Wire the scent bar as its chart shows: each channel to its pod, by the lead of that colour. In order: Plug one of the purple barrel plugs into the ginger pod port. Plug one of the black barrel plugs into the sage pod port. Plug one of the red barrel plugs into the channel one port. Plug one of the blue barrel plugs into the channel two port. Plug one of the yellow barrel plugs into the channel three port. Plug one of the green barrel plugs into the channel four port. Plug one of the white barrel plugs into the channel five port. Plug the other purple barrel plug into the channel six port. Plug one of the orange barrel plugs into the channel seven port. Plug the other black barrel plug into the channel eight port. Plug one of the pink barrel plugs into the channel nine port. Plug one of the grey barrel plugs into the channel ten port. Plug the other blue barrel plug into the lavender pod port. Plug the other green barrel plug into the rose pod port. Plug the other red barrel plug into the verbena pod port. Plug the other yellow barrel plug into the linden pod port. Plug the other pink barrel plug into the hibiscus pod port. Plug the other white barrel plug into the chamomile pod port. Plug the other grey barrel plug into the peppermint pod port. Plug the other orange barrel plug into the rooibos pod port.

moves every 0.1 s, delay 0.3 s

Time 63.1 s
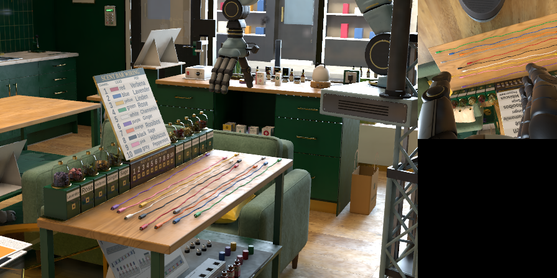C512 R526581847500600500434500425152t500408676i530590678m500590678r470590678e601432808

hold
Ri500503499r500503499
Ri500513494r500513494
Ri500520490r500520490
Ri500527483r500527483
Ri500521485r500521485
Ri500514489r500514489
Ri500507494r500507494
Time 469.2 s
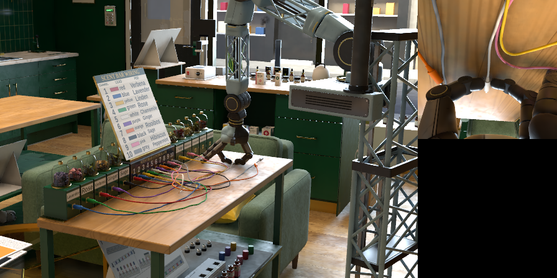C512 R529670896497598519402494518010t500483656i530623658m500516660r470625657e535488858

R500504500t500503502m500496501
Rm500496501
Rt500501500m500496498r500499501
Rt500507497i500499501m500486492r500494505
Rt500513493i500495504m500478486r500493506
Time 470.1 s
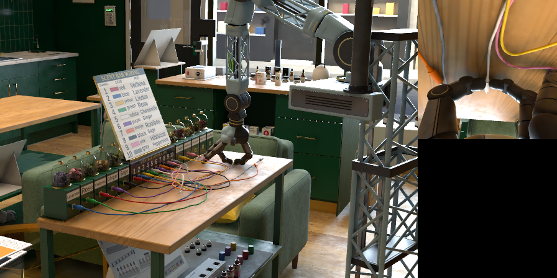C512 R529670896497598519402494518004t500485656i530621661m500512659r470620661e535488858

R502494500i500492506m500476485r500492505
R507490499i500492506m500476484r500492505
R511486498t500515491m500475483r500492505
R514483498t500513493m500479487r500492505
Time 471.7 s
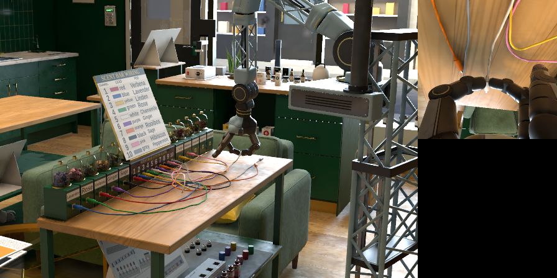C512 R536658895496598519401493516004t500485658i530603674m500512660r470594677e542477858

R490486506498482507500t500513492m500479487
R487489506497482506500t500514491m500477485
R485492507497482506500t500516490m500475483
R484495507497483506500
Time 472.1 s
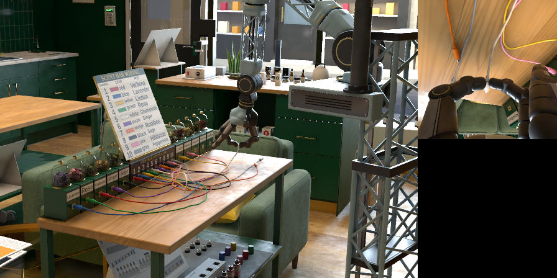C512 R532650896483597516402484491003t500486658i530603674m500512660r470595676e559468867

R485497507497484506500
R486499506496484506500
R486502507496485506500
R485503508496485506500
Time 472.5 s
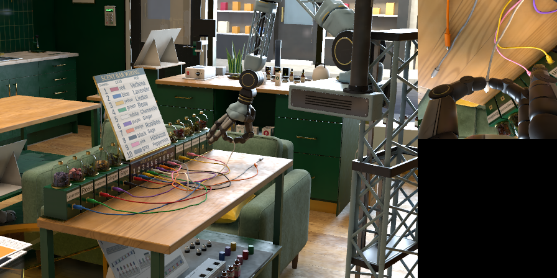C512 R526647898473596508408477469003t500486658i530603674m500512660r470595676e575469880

R484504507496484506500
R483505507495483506500e559545541
R484507508494482505500e557553539
R483508508494482505500e552559535
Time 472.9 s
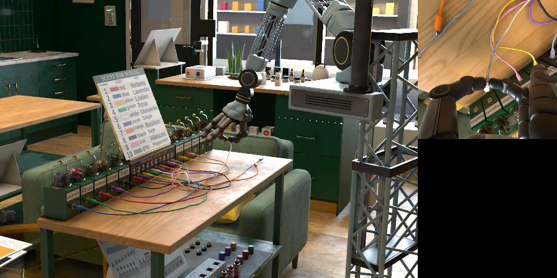C512 R520647900467594499417470453003t500486658i530603674m500512660r470595676e590476892

R483509508494482505500e547564531
R483510508494483505500e537566525
R484511508494483505500e526564519
R483512507494483504500
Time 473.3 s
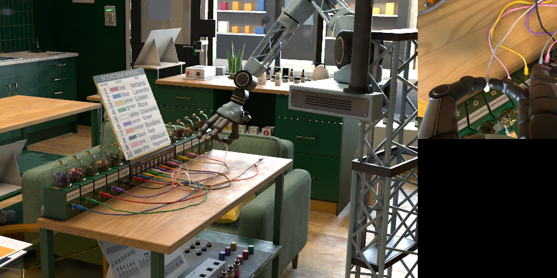C512 R513650903463591482435461435003t500486658i530603674m500512660r470595676e615501909

R482515507494483503500
R481517508495486503500
R483517507497492502500
R487513505
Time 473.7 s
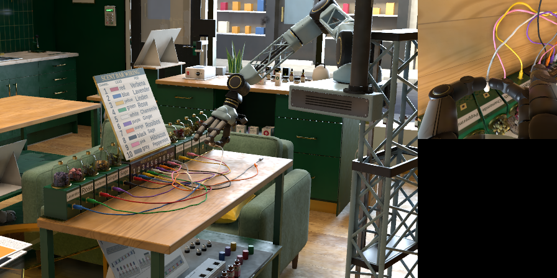C512 R506654906465587466454452425003t500486658i530603674m500512660r470595676e620525915

R493507502500500500500t500513491m500477485r500499501
Rt500510494i500503498m500482489r500496502
Rt500507496m500487493
R500499500i500504498r500498500
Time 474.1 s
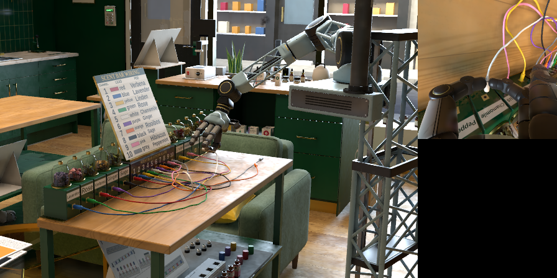C512 R500660908467585459463448423003t500486658i530603674m500512660r470595676e616536916

Ri500505497r500501499
hold
hold
Ri500506496r500509496
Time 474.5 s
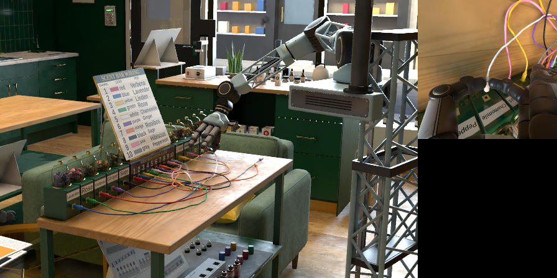C512 R500660908467585459463448423003t500486658i530603674m500512660r470591678e616536916

Rr500515492
Ri500506496r500515492
Ri500506496r500515491
Ri500506496r500514490
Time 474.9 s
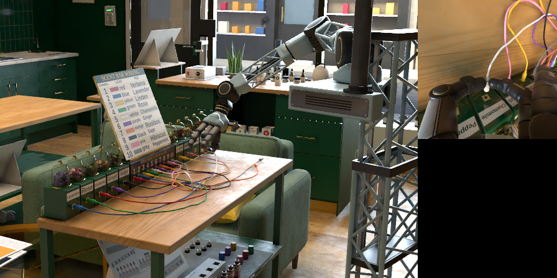C512 R500660908467585459463448423003t500486658i530610669m500512660r470600673e616536916

Ri500505496r500513491
Ri500506495r500509493
Ri500505495r500506495
hold
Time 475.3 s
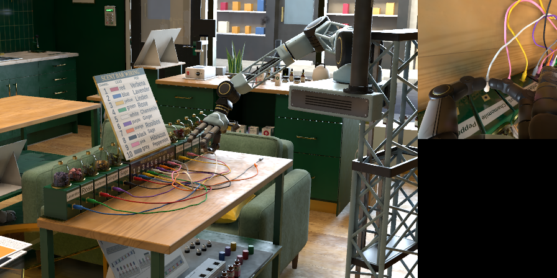C512 R500660908467585459463448423003t500486658i530617664m500512660r470618662e616536916

hold
R495500503498498499500
R490500506495496498500
R490500505
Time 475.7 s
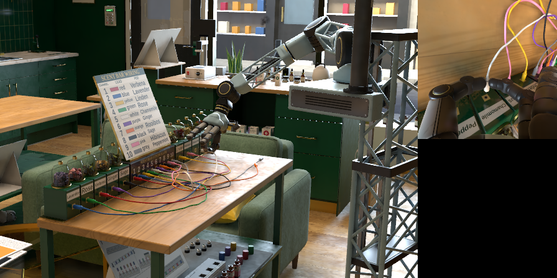C512 R500660908467585459463448423003t500486658i530617664m500512660r470624657e616536916

R494500503498499499500
R497499501
R497500501
R496501501
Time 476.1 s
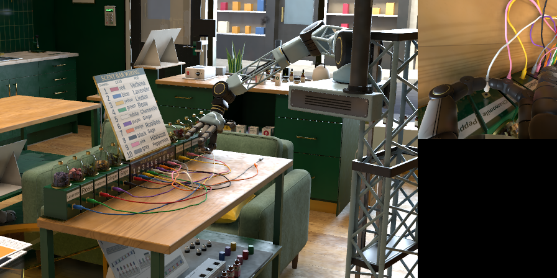C512 R497660910470584454465446424003t500486658i530616664m500512660r470624657e612540916

R497500501
R498499501
hold
hold
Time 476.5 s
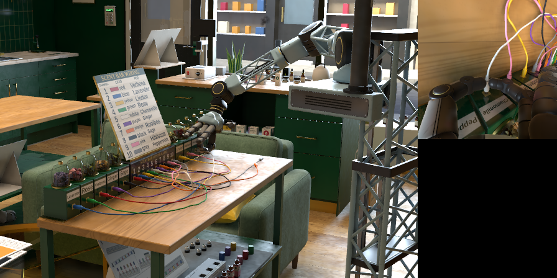C512 R496660911470584454464446424003t500486658i530616664m500512660r470624657e611541915

hold
R499499501500499499500t500503498i500507494m500495497r500499502
Rt500507496i500504497m500489494r500496504
Rt500511493i500500499m500482489r500493506
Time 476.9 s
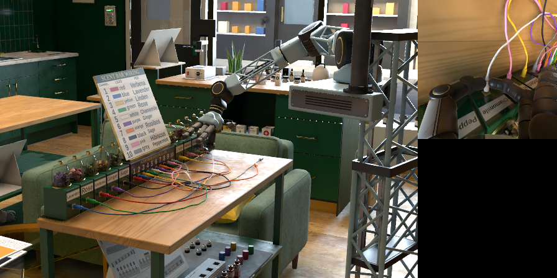C512 R495660911470584454464446424003t500486658i530616664m500512660r470624657e610541915

R499500501500499500500t500515491i500495504m500477485r500493506
Rt500516489i500492506m500475483r500492506
Rt500517489i500492506m500474482r500492506
Rr500492506
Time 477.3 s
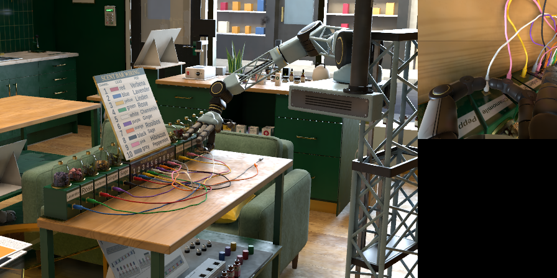C512 R495660911472584453465446424003t500485658i530616664m500512660r470619662e609541915

Ri500495503
R497500501i500496502r500492506
R496500502i500496502
R494500502i500495503
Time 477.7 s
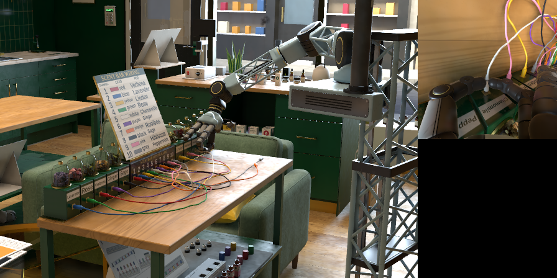C512 R495660911472584453465445424003t500485659i530609669m500512661r470616664e609541915

R493500503i500494503
R492500504
R491500504
R489500505i500497501
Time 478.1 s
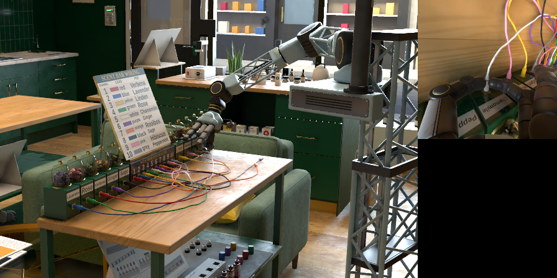C512 R495660911472583452466445424003t500485659i530602673m500512661r470615665e608542915

R491500504i500496501
R491500503
R492500503
R495500502
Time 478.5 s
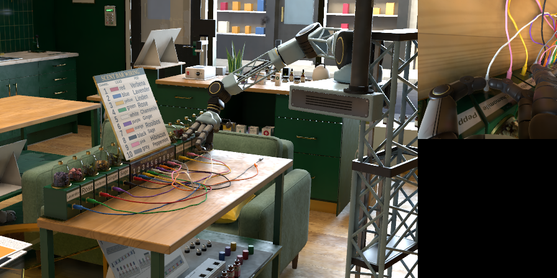C512 R493660912472583452466445424003t500486659i530597675m500512661r470615665e607543915

R498500500
R500500499
R501500499
R499500499
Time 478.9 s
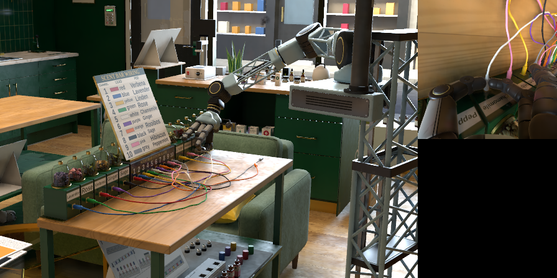C512 R493660912471583453466445424003t500485659i530595676m500512661r470615665e608542915

R497500500
R495500501
R494500502
R495500502
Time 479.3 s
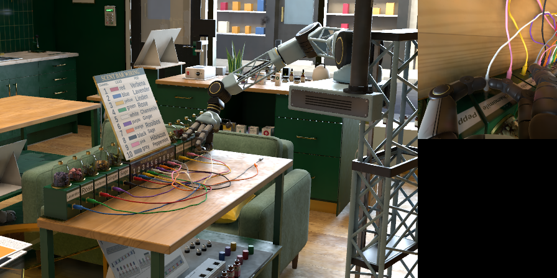C512 R493660912471583453466445424003t500485659i530595676m500512661r470615665e607542915

R496500501
hold
hold
R497500501t500509495m500486492r500496503
R498500500t500501500m500499500r500499500
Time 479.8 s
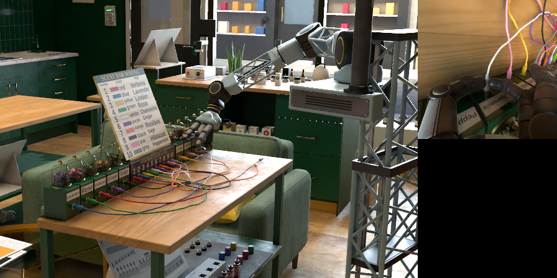C512 R493660912471583453466445424003t500485659i530595676m500512661r470615665e607542915

Rt500499500m500501500r500499500
R498501500r500499500
Rt500499500m500501500r500502499
R499500500t500498500i500502499m500502500r500504498
R501497501t500494500i500504498m500505500r500501499
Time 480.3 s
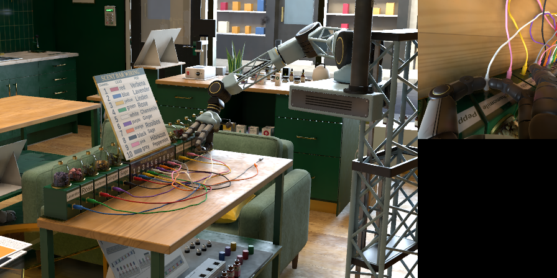C512 R493660912471583453466445424004t500485659i530595676m500512661r470615665e607542915

R504492503t500492499i500516492m500508499r500502498e505498501
R508487505t500495499i500520489m500505499r500503498e510493501
R512485506t500499499i500516490r500506495
R514485505i500513490
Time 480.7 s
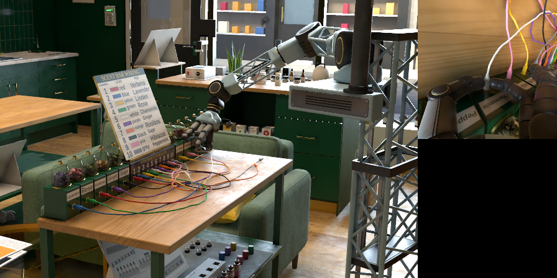C512 R493659912471584453466446423012t500481659i530598674m500516661r470616664e608541915

R514486503i500509492m500499500r500506495
R510492501i500507494
hold
hold
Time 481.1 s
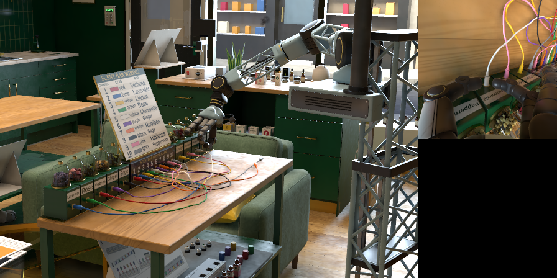C512 R498653914472584454465446423018t500478658i530619661m500520660r470621661e613536916

R499500500
hold
R505497499501503500500
R514494497502507499500
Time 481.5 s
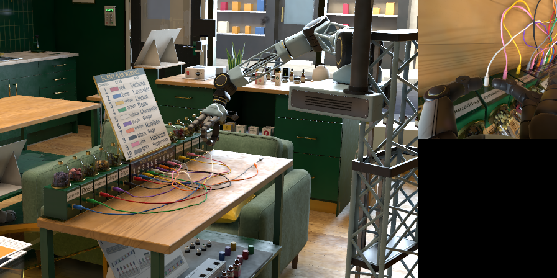C512 R500652915472584453465446424017t500479658i530624657m500519660r470624657e614536916

R522491495504512499500
R525490495505516499500
R524492495505518498500
R522493496505519497500
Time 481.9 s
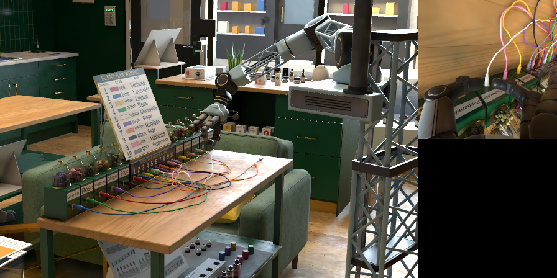C512 R502651914470585456462447424017t500479658i530624657m500519660r470624657e617532916

R521494496506519497500
R522494497506519497500
R522495497505518496500
R522496497505518496500
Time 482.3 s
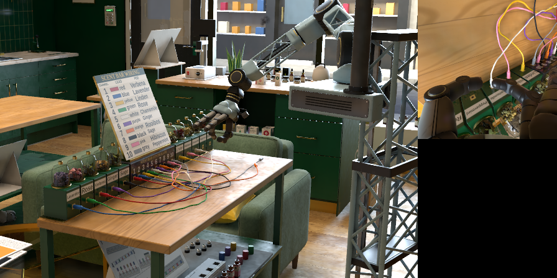C512 R512648912463589472440454434017t500479658i530624657m500519660r470624657e625510912

R521498497505519495500
R521498498505519495500
R521498499504519495500
R522498499504518494500
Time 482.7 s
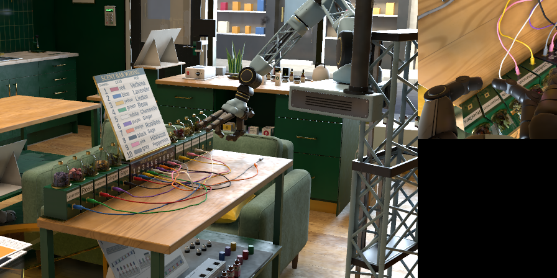C512 R520646912462592486425461447017t500479658i530624657m500519660r470624657e620495907

R522498499504518494500
R520499499504519493500
R520500499503519493500
R520501500503519493500
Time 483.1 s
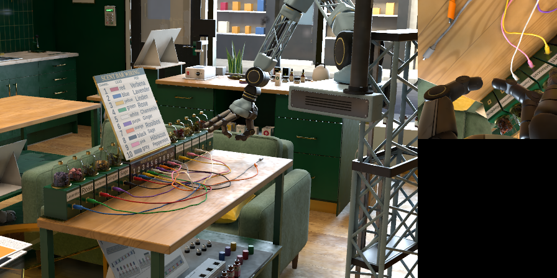C512 R529646912466594501411468467017t500479658i530624657m500519660r470624657e602477896

R521502500502519493500
R520503500502518493500
R520504499502518492500
R520506499501519492500
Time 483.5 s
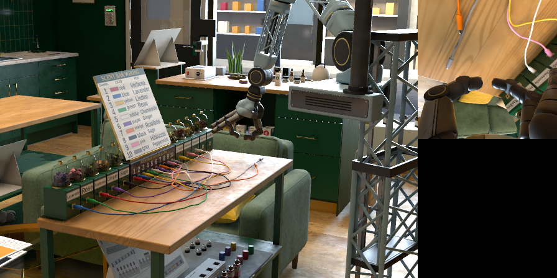C512 R539646912477596513403478495017t500479658i530624657m500519660r470624657e579468880

R520508498501519492500
R522510499500518493500
R522511499500514494500
R521513499500509495500
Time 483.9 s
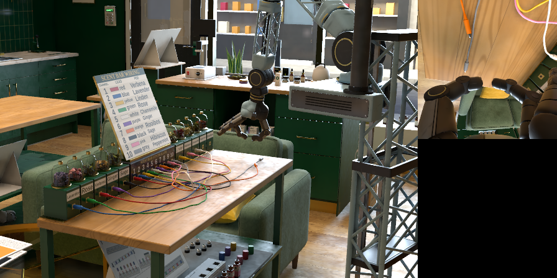C512 R547648912490598519403486520017t500479658i530624657m500519660r470624657e565468871

R515511498500504497500
R507506499
hold
hold
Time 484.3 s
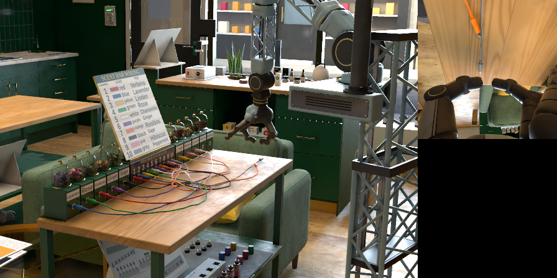C512 R556652912500598520407493537017t500479658i530624657m500519660r470624657e558472869

hold
hold
hold
R501513500t500503500m500498500
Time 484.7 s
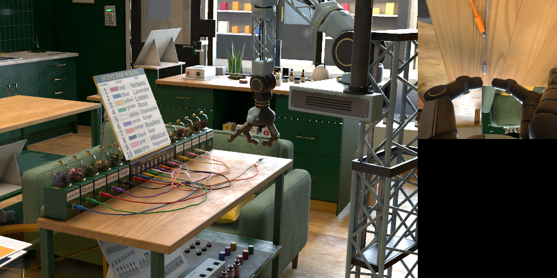C512 R557653912501598520407493537017t500479658i530624657m500519660r470624657e558472869

R501526500500501500500t500503498i500498502m500494497r500499501
R501536500t500501500i500501500m500499500r500500499
R500534500t500501499i500500501m500498499
R501528499500500500500t500506498i500496504m500491496r500497502
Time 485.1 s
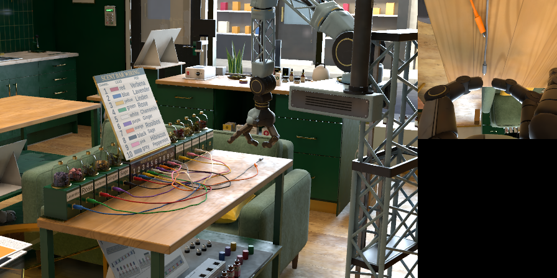C512 R557656911501598520407493537015t500480658i530624657m500518660r470624657e557474870

R500520500t500499501i500500499m500501501r500503497
R500511500t500503499i500498502m500495499r500503497
Rt500498502i500503498m500505503r500505496
Rm500504503r500505496
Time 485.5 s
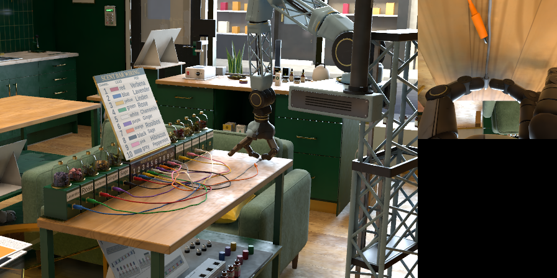C512 R557668912501598520408494538006t500483656i530622659m500512657r470618663e552486875

Rt500497504m500505503
Rm500504502r500504496
Rt500497502m500498501
Rt500498502m500496501
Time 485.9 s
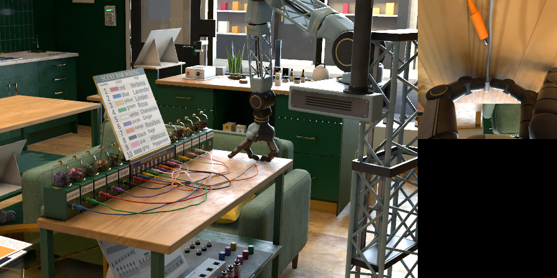C512 R557670912501598520408494538008t500483656i530623658m500515659r470622659e552488876

R500504500
Rm500500501
Rt500504499i500500499m500492496r500502498
Rt500510496i500496503m500483490r500499501
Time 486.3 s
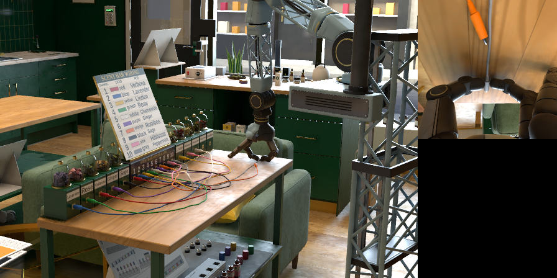C512 R557670912501598520408494538007t500483656i530623659m500513660r470621661e552488876

Rt500514493i500493506m500477485r500495504
Ri500493505r500493505
R499501500t500514493i500493505m500478486r500492506
R499497500i500492506r500492505
R500493500t500514493i500492506r500492505
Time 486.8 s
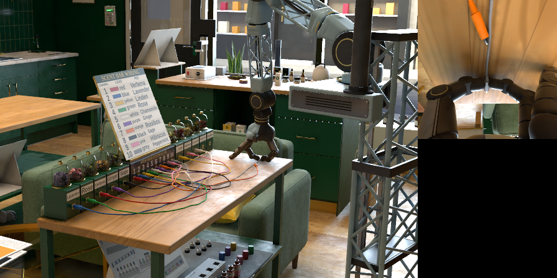C512 R558670912501598520408493538004t500484655i530618663m500511659r470617664e552488876

R501489499i500492505m500477485r500494504
R500486500t500512493m500479486r500493504
R500484500t500509495i500495503m500483490r500493504
R500482501t500506497i500492505m500489494
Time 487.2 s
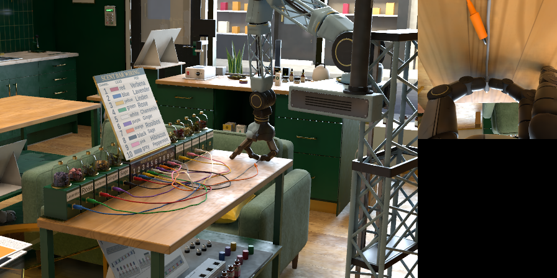C512 R557668912501598520408493538004t500485656i530611668m500512659r470607671e553486875

R500483500t500505497i500492505r500496502
R500488500i500496502m500490494r500498501
R500494500
hold
